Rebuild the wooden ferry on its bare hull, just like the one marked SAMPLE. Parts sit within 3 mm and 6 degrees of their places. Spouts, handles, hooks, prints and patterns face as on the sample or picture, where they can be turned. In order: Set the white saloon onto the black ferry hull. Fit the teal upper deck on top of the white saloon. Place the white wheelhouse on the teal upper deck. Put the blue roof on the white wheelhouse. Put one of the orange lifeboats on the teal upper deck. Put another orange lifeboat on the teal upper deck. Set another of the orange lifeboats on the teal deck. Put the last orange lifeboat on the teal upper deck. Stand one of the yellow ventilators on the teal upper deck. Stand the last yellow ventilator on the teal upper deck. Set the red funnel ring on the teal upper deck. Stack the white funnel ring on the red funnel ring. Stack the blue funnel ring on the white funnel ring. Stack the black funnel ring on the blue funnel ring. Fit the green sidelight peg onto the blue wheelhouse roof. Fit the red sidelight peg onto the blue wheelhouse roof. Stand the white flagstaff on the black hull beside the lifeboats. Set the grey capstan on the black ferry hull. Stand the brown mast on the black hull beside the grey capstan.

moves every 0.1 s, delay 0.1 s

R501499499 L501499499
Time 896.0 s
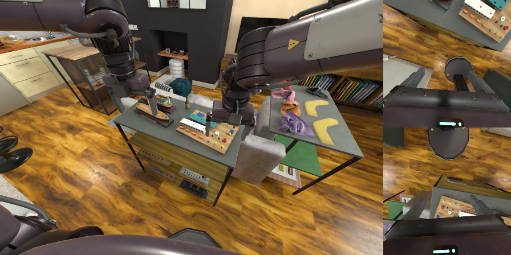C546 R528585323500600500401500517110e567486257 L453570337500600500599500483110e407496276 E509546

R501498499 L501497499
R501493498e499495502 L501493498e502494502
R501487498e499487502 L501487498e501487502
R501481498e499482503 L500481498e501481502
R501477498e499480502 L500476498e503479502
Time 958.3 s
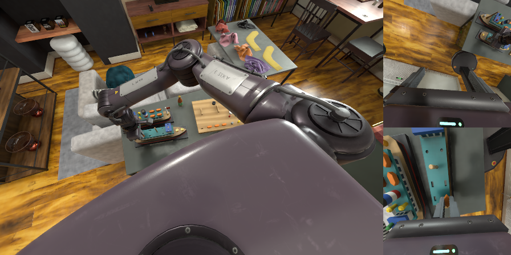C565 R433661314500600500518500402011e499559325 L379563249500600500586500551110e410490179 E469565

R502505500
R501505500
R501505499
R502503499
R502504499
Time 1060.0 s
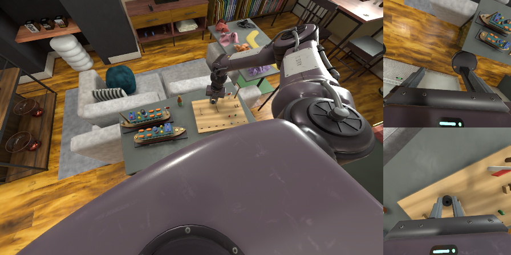C565 R534674378501600500598499481023e572556337 L378563249500600500586500551110e410490179 E469565

R469482477500500500506
R461481472
R456482468e485494506
R452482466e478495508
R452482465e475497508
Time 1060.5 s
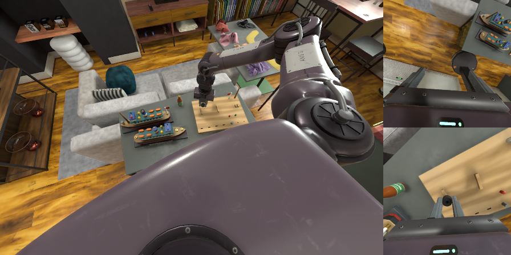C565 R512664364501600500598499481023e568552339 L378563249500600500586500551110e410490179 E469565

R452482465500499500500e471497508
R452482465
R452482465
R452482465
R452482465
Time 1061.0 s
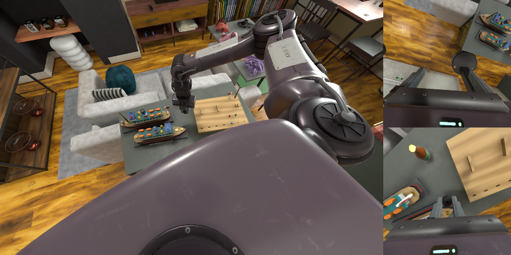C565 R488655347501600500598499482023e555551342 L379562249500600500586500551110e410489179 E469565

R452482465
R453483466500499500500e452496497
R456486468 Le498499503
R461488471
R467492476
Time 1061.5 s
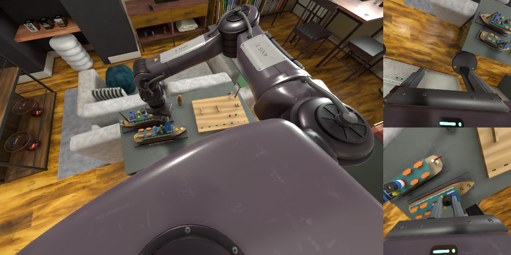C565 R462646329501600500598499482023e531549341 L379562249500600500586500551110e411490179 E469565

R476498481e470498491
R485501488e478495493
R492503493
R497503497
R500503499
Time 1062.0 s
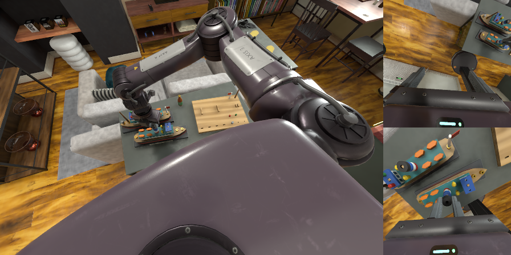C565 R451646322501600500598499482023e517548337 L379562249500600500586500551110e411489179 E469565

hold
hold
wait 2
R502500500
R503500501
hold
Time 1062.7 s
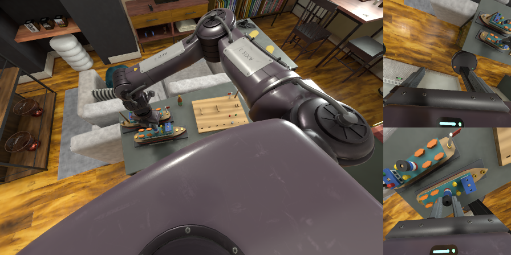C565 R451647322501600500598499482023e516548337 L379562249500600500586500551110e411489179 E469565

hold
R502499499
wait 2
R501501499
R502502499
R502503499
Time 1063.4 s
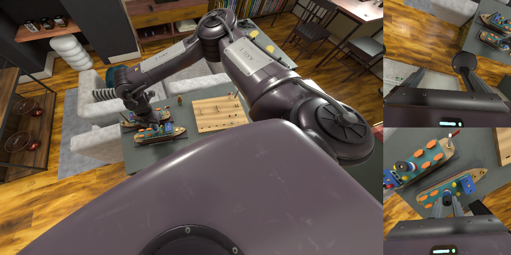C565 R451647322501600500598499482023e517549337 L379562249500600500586500551110e411489179 E469565

R501503499499500501500
R501504499
R502505500500500500500
R502505500
R501504499
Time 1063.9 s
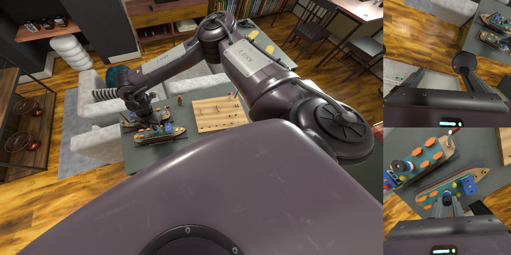C565 R451649322500600500598500482023e517550337 L379562249500600500586500551110e411489179 E469565

R501503499
hold
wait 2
R502500500500500500510
R502500500500500500507
hold
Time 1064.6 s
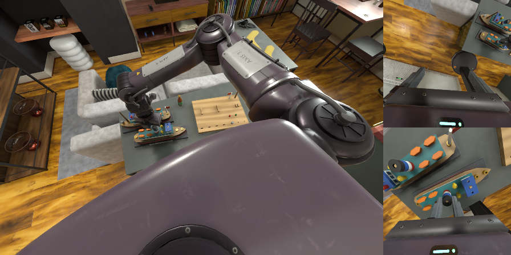C565 R451651322501600500598499483023e516551337 L379562249500600500586500551110e411489179 E469565

hold
R501499500
hold
R501499499
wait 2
R502494500
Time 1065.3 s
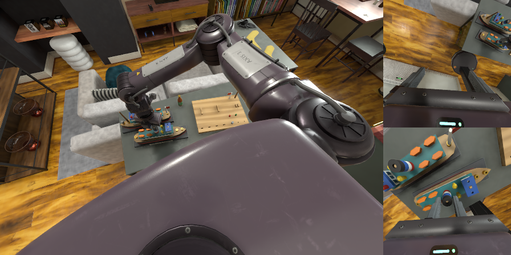C565 R451651322501600500598499482030e516551337 L379562249500600500586500551110e411489179 E469565

R502488500
R506486501
R511487502500500500497
R520490505
R529495508
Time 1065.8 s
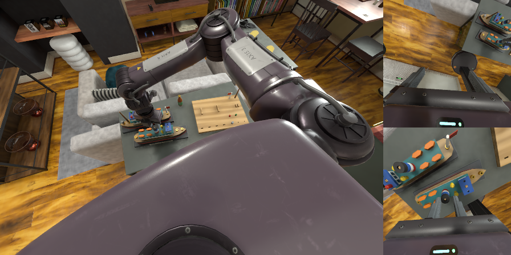C565 R454646322501600500598499483030e519548338 L379562249500600500586500551110e411489179 E469565

R540500512
R549505514e543497509
R556509516500500500497e549497507
R560511518e555499503
R561514518e557502498
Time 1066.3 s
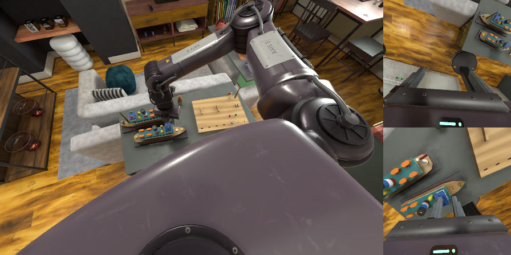C565 R476647329501600500598499482024e541546343 L379562249500600500586500551110e411489179 E469565

R561516517e556503494
R561517517500500500500e555503489
R561517518e553504484
R561516518e551502481
R562516518e549508475
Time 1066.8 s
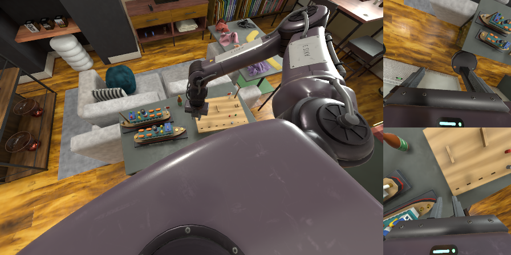C565 R509656339500600500598500483024e572548337 L378562249500600500586500551110e410489179 E469565

R561516518e545508473
R561516518
R560516518
R559516517
R556515516
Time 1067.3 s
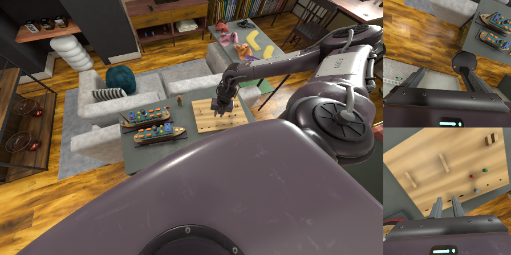C565 R545666350500600500598500482024e598551320 L378562249500600500586500551110e409490179 E469565

R551513515
R542511512
R532508509
R521506505
R512504503
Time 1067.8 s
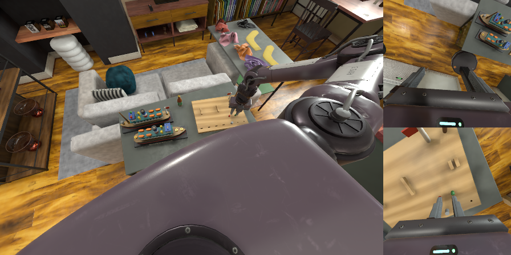C565 R568673356500600499598500482024e602551315 L378562249500600500586500551110e409489179 E469565

R505501500
R501500499
hold
R500499499
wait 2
R499499498
R498499498
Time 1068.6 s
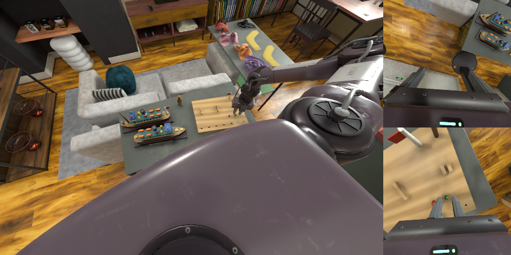C565 R571674357500600500598500482024e602551315 L378562249500600500586500551110e409489179 E469565

hold
hold
hold
R500502499
R500505499500500501500
R500508499
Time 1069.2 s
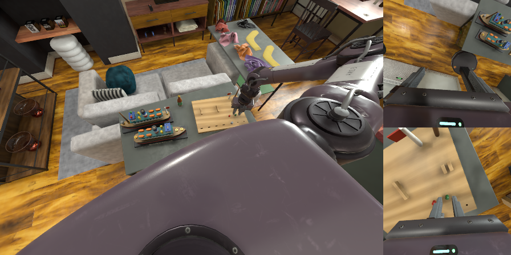C565 R571675357500600500598500482024e602551315 L378562249500600500586500551110e409489179 E469565

R500510498
R499508498
R500505499
hold
R500500499
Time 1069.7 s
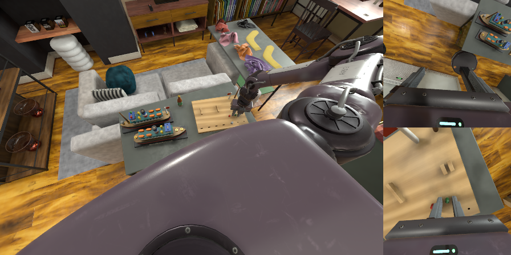C565 R571679357500600500598500482024e600553318 L378562249500600500586500551110e410489179 E469565

R499499499501500500476
hold
R500499498
hold
hold
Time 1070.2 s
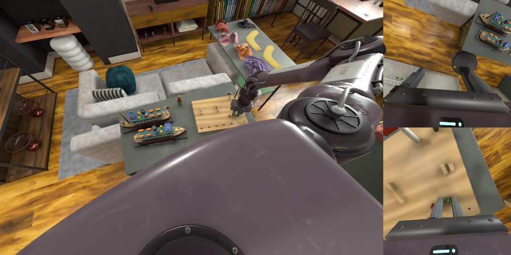C565 R570679357500600500598500482014e600553317 L378562249500600500586500551110e409489179 E469565

hold
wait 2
R500493499
R499487499
R496484498
R491482495
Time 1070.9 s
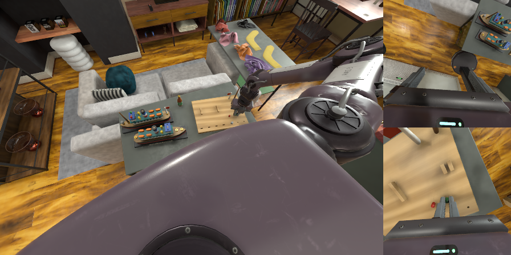C565 R570677357500600500598500482009e602552316 L378562249500600500586500551110e409489179 E469565

R482481492500499500500
R473481490500498500500
R463482486500497500500
R454483483499496500500
R447483480500496500500
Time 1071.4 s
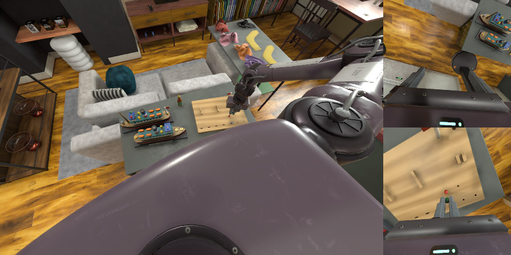C565 R556666352499600501599501486009e601551316 L378562249500600500586500551110e409489179 E469565

R443483478500496500500
R442483478500496500500
R442482478500496500500
R442483477500495500500
R443484477499495500500
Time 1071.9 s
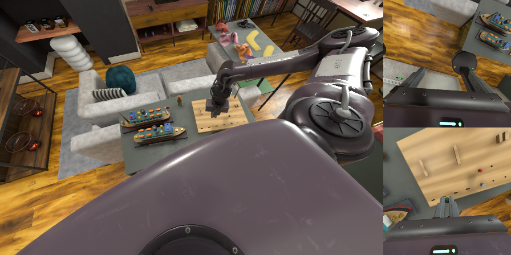C565 R524657341500600501600500494009e586552330 L378562249500600500586500551110e410489179 E469565

R443485478499496500500e447502527
R442487478500496500500e442501524
R442489478500496500500e440503519
R443492478500496501500e439503513
R447494480500496501500
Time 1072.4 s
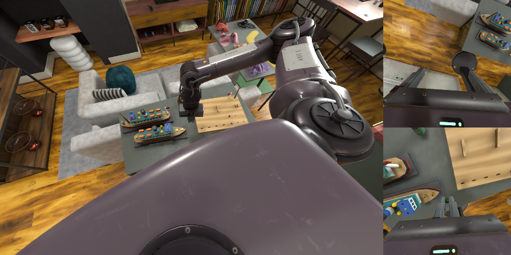C565 R496650330500600500600500501009e563553340 L378563249500600500586500551110e410490179 E469565

R452495481500496501500e445497503
R462498484500497500500e452492500
R470500489500498500500e465496498
R480502492500498501500e477502497
R490503495
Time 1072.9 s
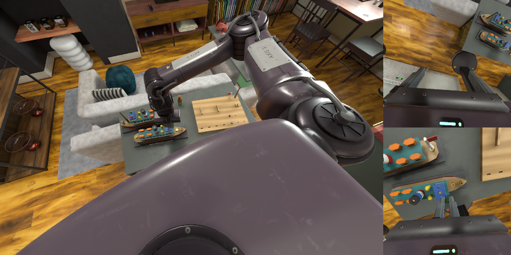C565 R470649321500600500600500508009e534552342 L379563249500600500586500551110e411489179 E469565

R497504498
R500503500
hold
R502500499
hold
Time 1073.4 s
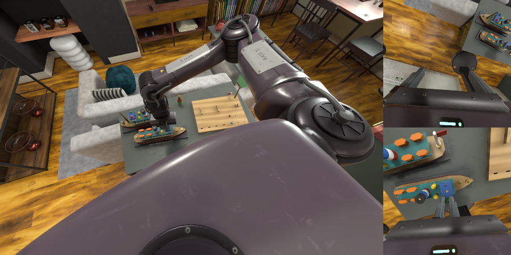C565 R468650320499600500600501508009e533553341 L379562249500600500586500551110e410489179 E469565

hold
hold
hold
R502500501
R503500501
hold
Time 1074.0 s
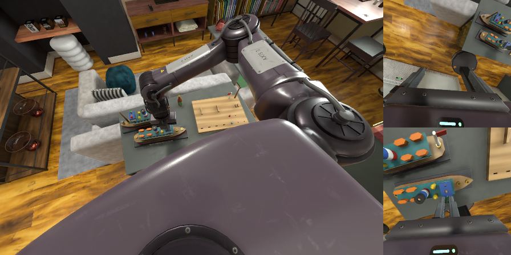C565 R468650321499600500600501509009e533553342 L379562249500600500586500551110e410489179 E469565

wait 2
R501500499
R501502499
R501503499
R501503500
R501504500
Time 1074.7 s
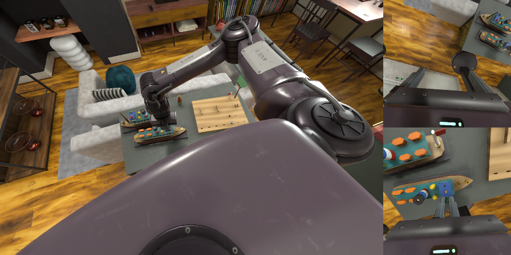C565 R468652321500600500600500509009e533554341 L379562249500600500586500551110e410489179 E469565

R502505499
R502506499
R502506499
R501506499
hold
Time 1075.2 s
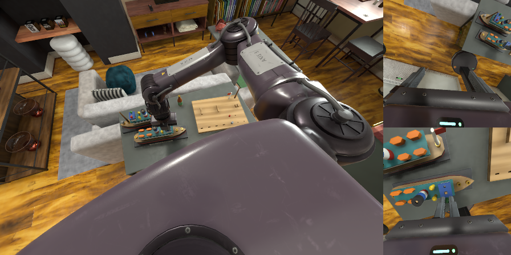C565 R468653321499600501600501509009e533555342 L378562249500600500586500551110e410489179 E469565

hold
R502503500500500500500
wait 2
R502501500
R502500499500500500510
R501499499500500500507
hold
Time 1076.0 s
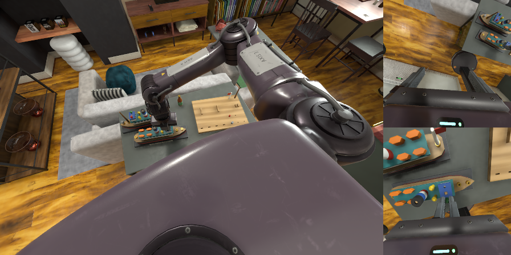C565 R468653321500600501600500509009e533555341 L378562249500600500586500551110e410489179 E469565

hold
hold
hold
R502500500
hold
hold
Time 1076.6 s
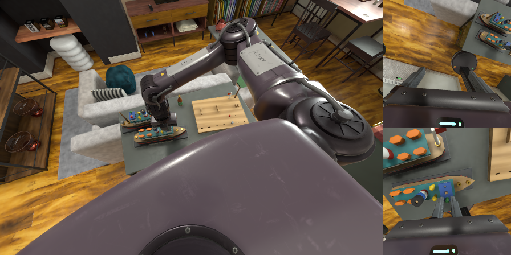C565 R468654321500600501600500509016e533555341 L379562249500600500586500551110e410489179 E469565

hold
R501493499
R502487500500500500506
R505486501
R510487503
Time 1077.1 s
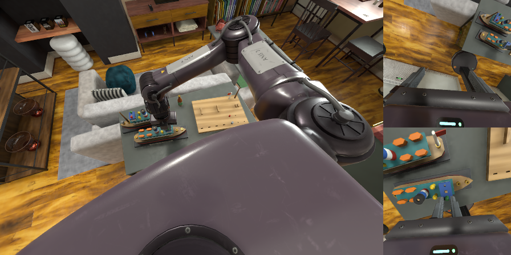C565 R469649321500600501600500509016e534553342 L379562249500600500586500551110e411489179 E469565

R518490506
R526495509
R535502513
R542507515e540496500
R549510517
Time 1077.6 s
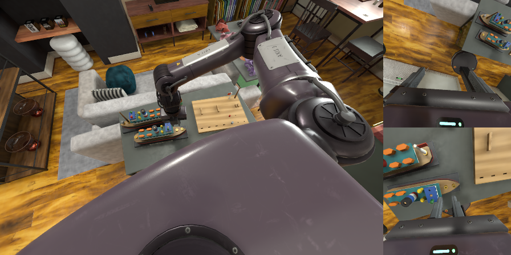C565 R482648326500600501600500509022e546551343 L379562249500600500586500551110e411489179 E469565

R552512519
R554515519
R553516520
R553517520
R553517519
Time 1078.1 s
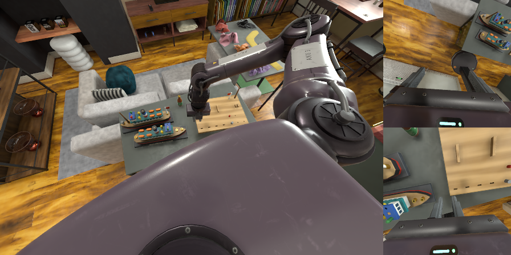C565 R513657337499600500600501509022e578551335 L378563249500600500586500551110e410490179 E469565

R553517519
R553516520
R553516520
R552516519
R548516517
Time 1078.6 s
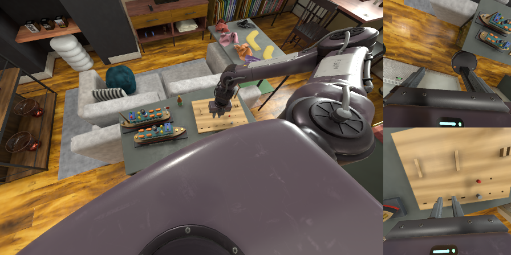C565 R539665347500600500600500509022e593552325 L378563249500600500586500551110e410490179 E469565

R544515516
R536512513
R528509510
R518507506
R511505503
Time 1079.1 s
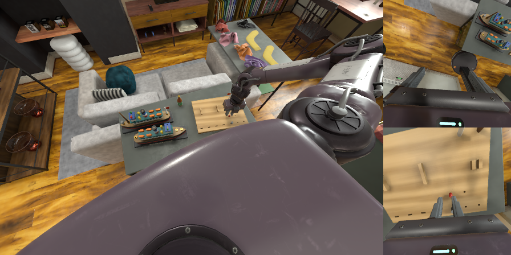C565 R559673355500600500600500509022e600552318 L378563249500600500586500551110e409490179 E469565

R505502501
hold
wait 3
R499499499
R498499498
hold
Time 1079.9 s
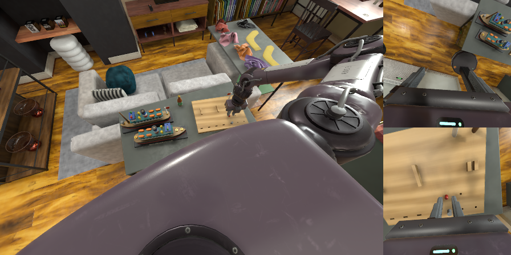C565 R561674355500600500600500509022e600552318 L378563249500600500586500551110e409490179 E469565

hold
hold
R500502499
R499506499
R499509499
R500509500
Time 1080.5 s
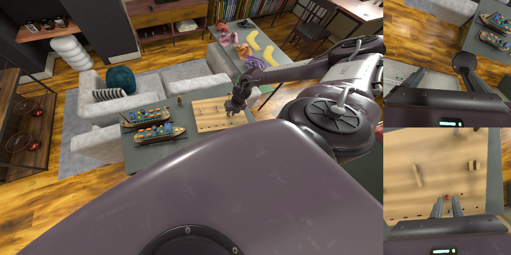C565 R560675355500600500600500509022e599553319 L378563249500600500586500551110e409490179 E469565

R500507499
R500505499
R500503499500501500500
hold
hold
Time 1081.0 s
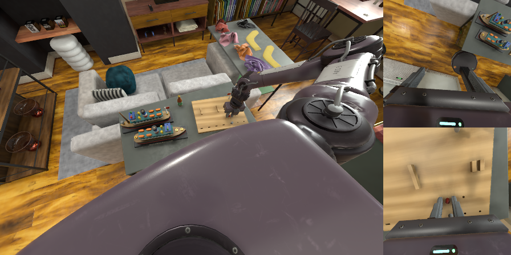C565 R560679355500600500600500508022e597554320 L378563249500600500586500551110e410490179 E469565

R500499499500500500478
hold
hold
hold
hold
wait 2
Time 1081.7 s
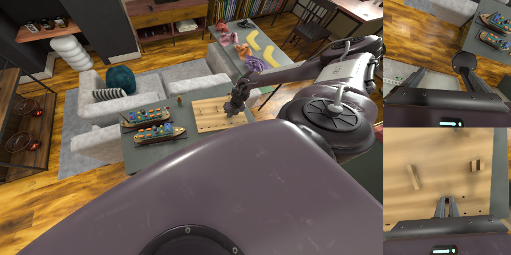C565 R560679355500600500600500508009e597554320 L378563249500600500586500551110e409490179 E469565

hold
R500494499
R499489498
R496486497
R491485496
R481484494
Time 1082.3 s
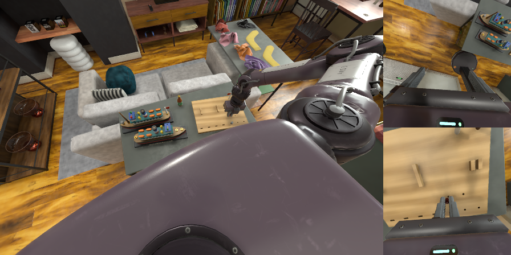C565 R558674355500600500600500508009e599553319 L378563249500600500586500551110e409490179 E469565

R472483491
R461483488
R452483486
R445482484e474500523
R441482482e465500527
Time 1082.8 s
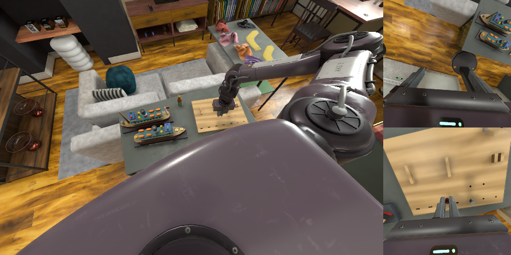C565 R539666349500600500600500508009e595553323 L378563249500600500586500551110e409489179 E469565

R440482481e460501527
R440483480e455501526
R439483481500499500500
R440483481
R440483481
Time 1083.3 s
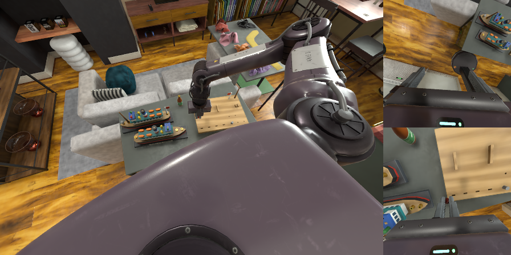C565 R505656340500600500600500509009e574552337 L378562249500600500586500551110e410489179 E469565

R441484482
R444486483
R449488484e449499503
R459493487e458497500
R469497491500500501500e469501498
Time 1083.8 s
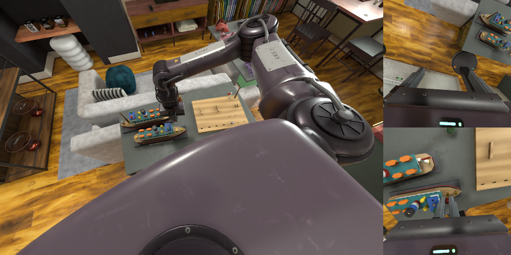C565 R475649331500600500600500509009e545553342 L379562249500600500586500551110e411489179 E469565

R480501494e478505497
R490503496e487503498
R496504498
R500504499
hold
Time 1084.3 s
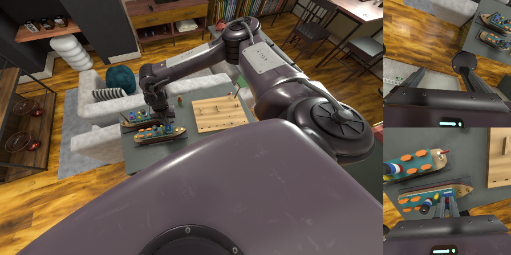C565 R466650329500600500600500509009e534554342 L379562249500600500586500551110e410490179 E469565

hold
hold
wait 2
R503500501
hold
hold
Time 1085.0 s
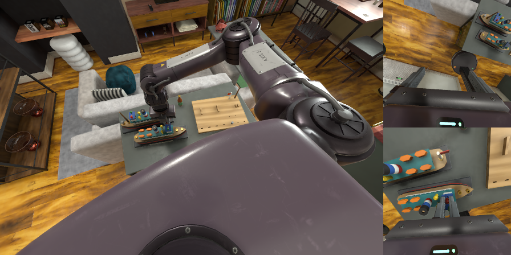C565 R467651329500600500600500509009e534554342 L379563249500600500586500551110e410490179 E469565

R502499499
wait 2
R501500500
R501502499
R502503499
R502503500
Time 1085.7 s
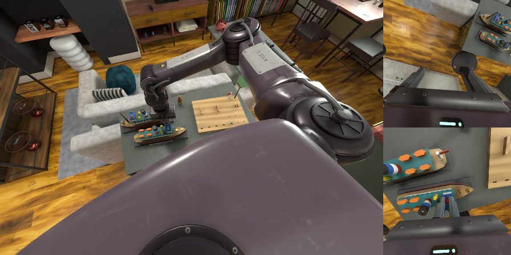C565 R467651329500600500600500509009e534555342 L379562249500600500586500551110e410490179 E469565

R502504500
R501505500
R502506500
R502506499
R502506499
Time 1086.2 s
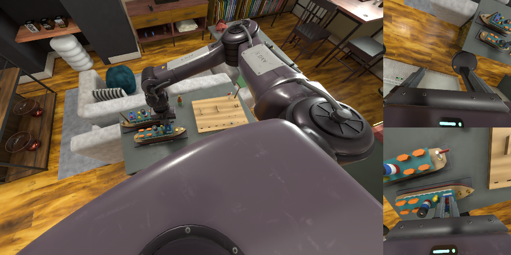C565 R467653329499600500600501509009e534556342 L379563249500600500586500551110e410490179 E469565

hold
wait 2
R502501499
R502499499500500499510
R502499500499500499507
hold
